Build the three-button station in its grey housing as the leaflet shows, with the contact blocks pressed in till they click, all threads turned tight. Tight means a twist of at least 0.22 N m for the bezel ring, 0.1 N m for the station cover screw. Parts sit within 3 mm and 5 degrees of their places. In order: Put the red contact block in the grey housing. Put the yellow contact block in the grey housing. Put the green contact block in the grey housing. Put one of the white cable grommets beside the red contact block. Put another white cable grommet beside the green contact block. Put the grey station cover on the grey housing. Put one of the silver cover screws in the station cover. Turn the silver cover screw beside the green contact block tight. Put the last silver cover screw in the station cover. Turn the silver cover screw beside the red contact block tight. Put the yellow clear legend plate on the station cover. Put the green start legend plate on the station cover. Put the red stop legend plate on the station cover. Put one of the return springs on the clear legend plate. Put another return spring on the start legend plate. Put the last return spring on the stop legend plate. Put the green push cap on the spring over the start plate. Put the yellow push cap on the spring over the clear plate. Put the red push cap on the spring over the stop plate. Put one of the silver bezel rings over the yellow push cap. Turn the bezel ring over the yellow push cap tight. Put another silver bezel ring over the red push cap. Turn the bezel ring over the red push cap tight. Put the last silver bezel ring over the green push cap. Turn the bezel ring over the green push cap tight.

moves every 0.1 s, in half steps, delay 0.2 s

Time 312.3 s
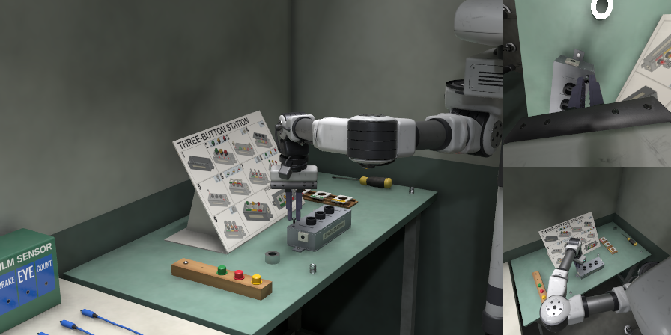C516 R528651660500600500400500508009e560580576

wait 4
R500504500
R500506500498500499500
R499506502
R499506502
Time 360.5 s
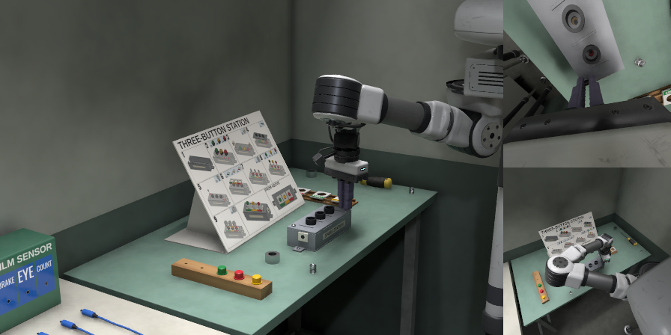C516 R563654688500600500452500588009e546567604

R500504500500628500500
R501504498500628500500
R501504498498628499500e495518493
R501504498500628497500
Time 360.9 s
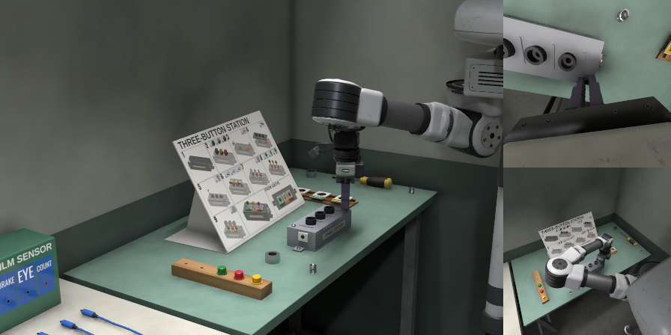C516 R563654688499600500537500593009e546568603

R501504498500628497500
R500504497500628500500
R500504497500628500500
R500504497500626500500
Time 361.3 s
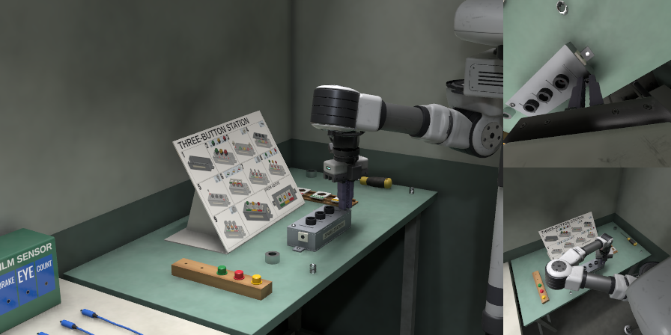C516 R564654688500600500595500530009e545571603

R500504497498626499500
R500504497498628499500
R498504499500628500500
R497504497500628500500
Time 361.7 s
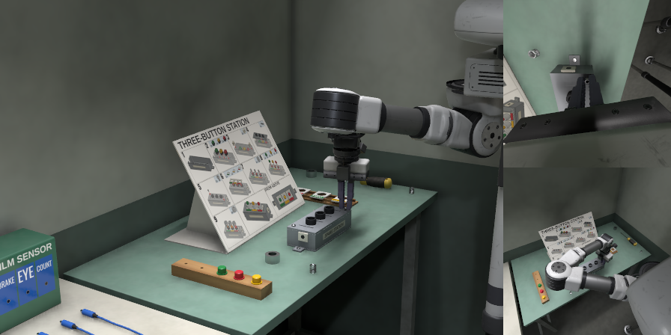C516 R564654688500600500584500445009e545572603

R497504497500626500500
R497504497500626500500e500512497
R497504500500628500500
R497504500500628500500
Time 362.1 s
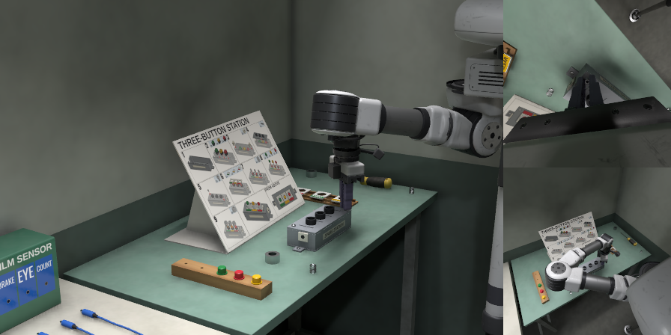C516 R564654688500600500511500401009e545574602

R497504500500628500500
R497504500500628500500
R497504500500628500500
R497504500501624498500
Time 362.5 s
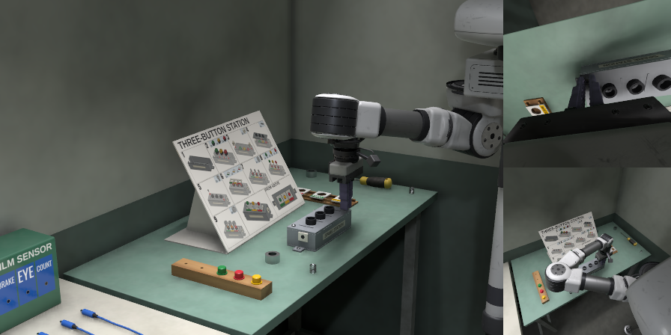C516 R564654688500600500430500429009e545575602

R499504502501608498500
R499504502500584500510
R499504502500550500507
hold
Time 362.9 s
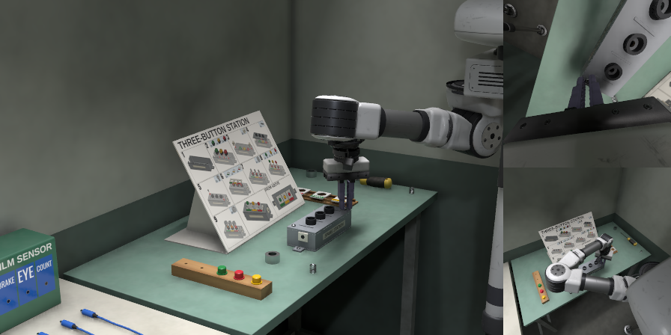C516 R564654688500600500400500500009e545575602

hold
hold
R500500500
hold
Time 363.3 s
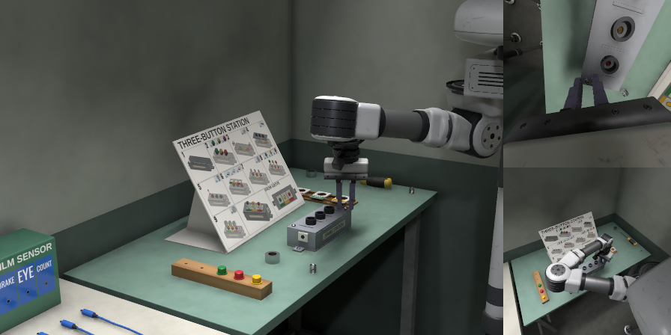C516 R564654688500600500401500515016e545576602

hold
hold
R500500500500468500500
R500500500500432500500e500504497
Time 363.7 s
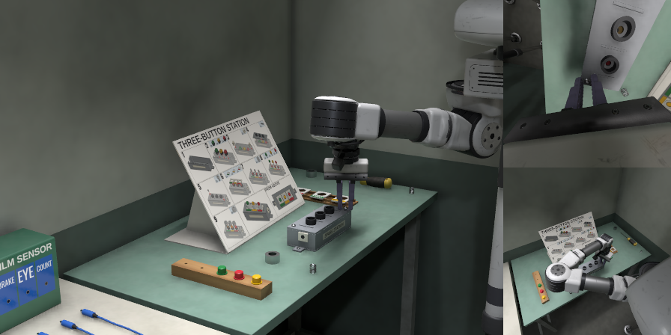C516 R564654688500600500401500515016e545576602

R500500500500400500500
R500500500499384502500
R500500500499376502500
R500500500499374502500
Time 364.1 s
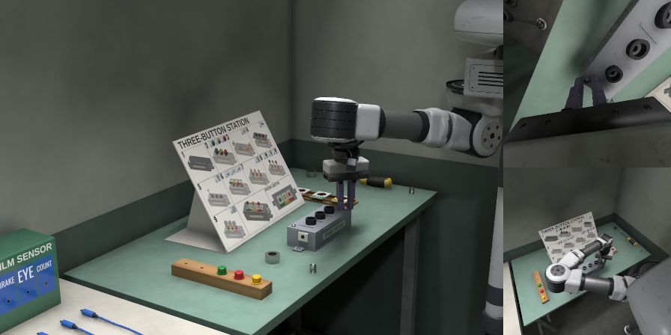C516 R564654688500600500416500445016e545575602

R500500500500372500500
R500500500500372500500
R500500500500372500500e501500498
R500500500499372502500
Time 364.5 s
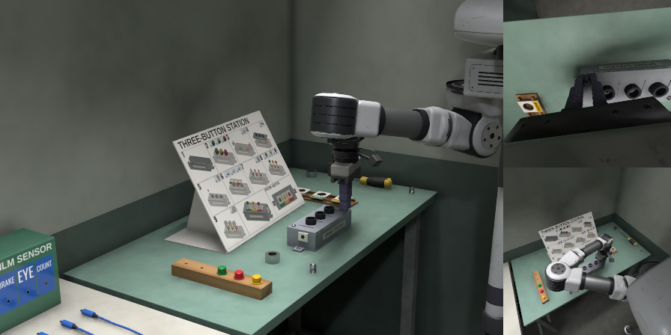C516 R564654688500600500479500402016e545574602

R500500500499372502500
R502498501500372500500
R502498501500372500500
R500500500500372500500
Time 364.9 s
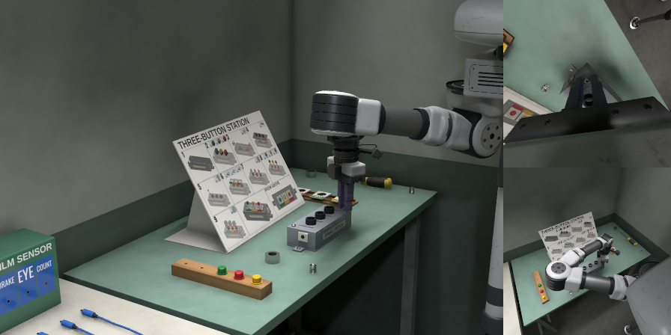C516 R564654688500600500563500423016e545573603

R500500500499374502500e499500502
R500500500499374502500
R500500500499372502500
R500500500500372500500
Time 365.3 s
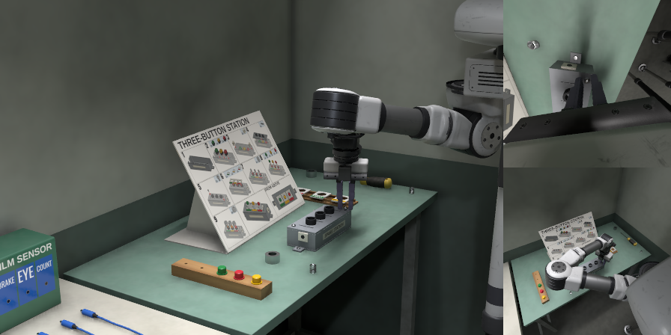C516 R564654688500600500600500501016e545572603

R500500500500372500500
R500500500499372502500
R500500500499372502500
R500500500499372502500
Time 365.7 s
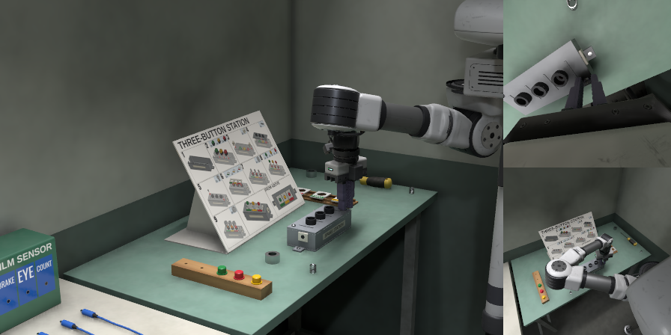C516 R564654688500600500562500579016e545570603

R500500500500372500500
R500500500499372502500
R500500500499372502500
R500498500499376502500
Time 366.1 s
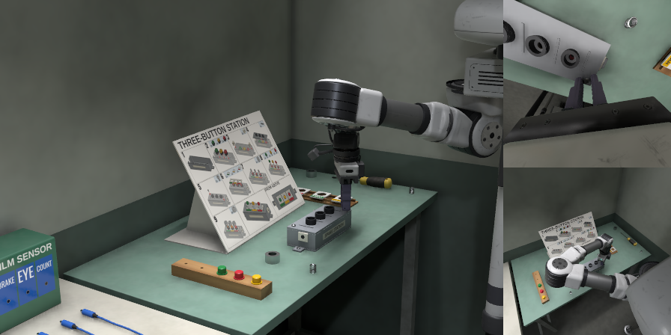C516 R564654688500600500477500597016e546567604

R500498500500390500500e503494500
R500500500500410500484
R500500500500446500500
R500500500
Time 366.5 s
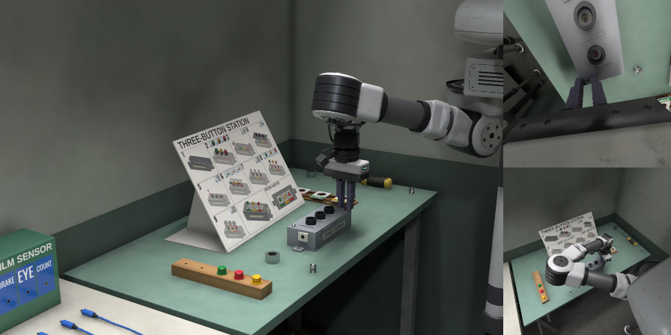C516 R564654688500600500415500553016e546565605

hold
hold
hold
R500500500500506500500
R500500500500534500500
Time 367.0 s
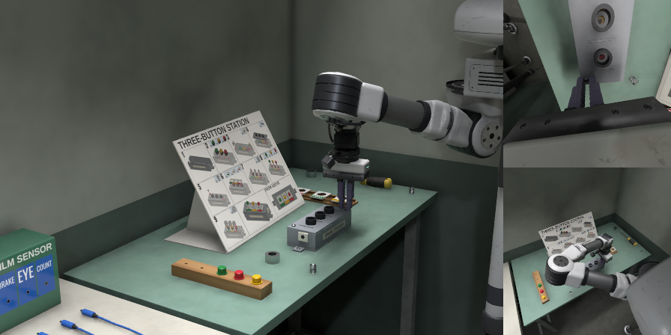C516 R564654688500600500411500546009e546565605

R500500500500566500500
R500500500500596500500
R500502500501616498500
R500500500501626498500
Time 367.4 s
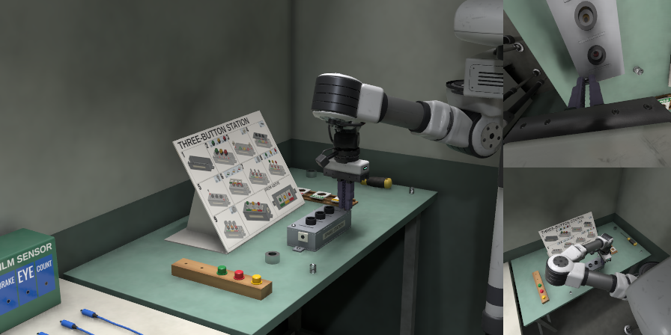C516 R564654688500600500436500577009e546566605

R500500500501628498500
R500500500501628498500
R500500500501628498500
R500500500501626498500
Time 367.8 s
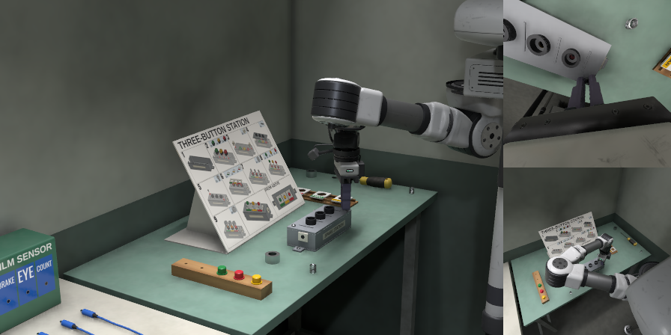C516 R564654688500600500520500598009e546568604

R500500500501626498500
R500502500501628498500
R500502500501628498500
R500500500501628498500
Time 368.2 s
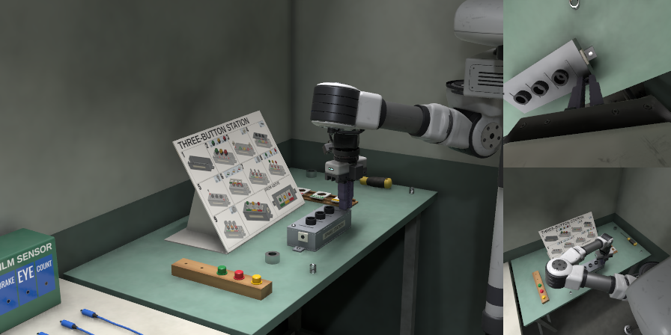C516 R564654688500600500589500546009e545570603

R500500500501628498500
R500500500501628498500
R500500500501628498500
R500500500501628498500
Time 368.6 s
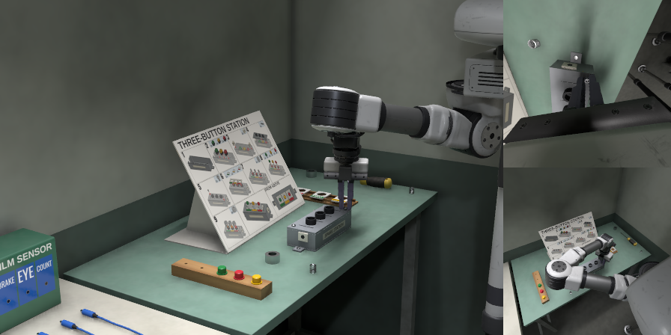C516 R564654688500600500591500459009e545571603

R500500500500628500500
R500500500500626500500e497514500
R500500500500626500500
R500500500501628498500
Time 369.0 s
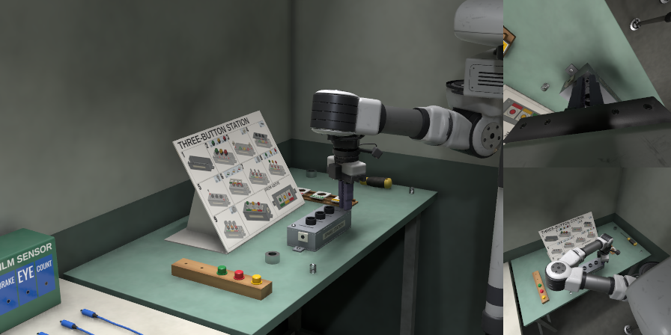C516 R564654688500600500526500403009e545573602

R500500500501628498500
R500500500500628500500
R500500500500628500500
R500500500500628500500
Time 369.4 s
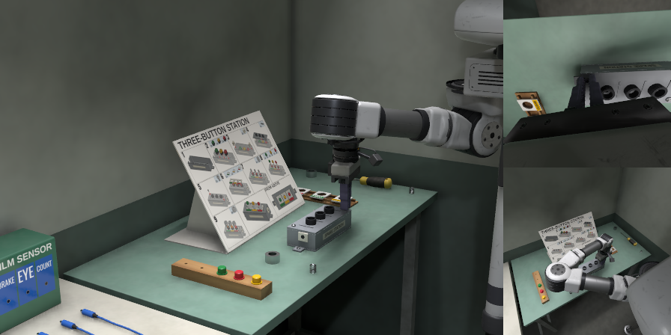C516 R564654688500600500441500419009e545575602

R500500500500624500500
R500500500501612498500
R500500500501590498510
R500500500500554500506
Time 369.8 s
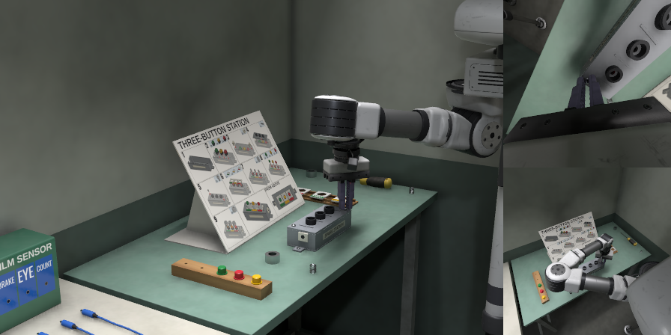C516 R564654688500600500400500492009e545575602

hold
R500500500500504500500
hold
hold
